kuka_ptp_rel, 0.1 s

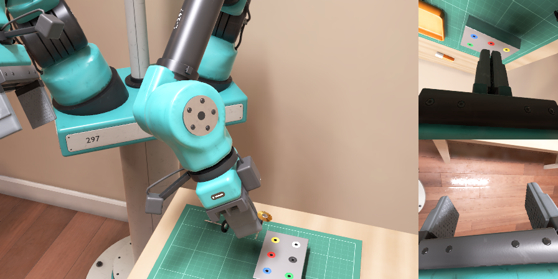R joints -5 8 127 -24 15 132, 535 -273 222, 52 24 -82, 82 -41 40, 94. L joints -29 53 96 -59 56 138, 685 -3 81, 29 37 -88, -90 41 -12, 2. Camera 1145 -225 561, -79 28 -55, 34 94 0

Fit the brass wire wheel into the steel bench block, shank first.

L: PTP_REL {A1 0.36, A2 0.67, A3 1.41, A4 -4.91, A5 1.62, A6 0.20}
L: GRIP(0.0)
